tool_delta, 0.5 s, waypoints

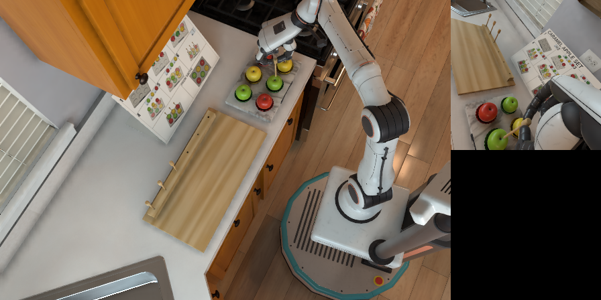R 67 1282 806, 0 100 -1, -99 0 -16, 0, tips 24 50 154, 26 79 157, 9 64 89, -14 61 79, -31 59 72. Base. Camera 1460, -8 93 35, 100 8 0

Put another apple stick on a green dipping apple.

R500502513500500500500t501511496i502489494m500500500r500500500l501500500 B500500500
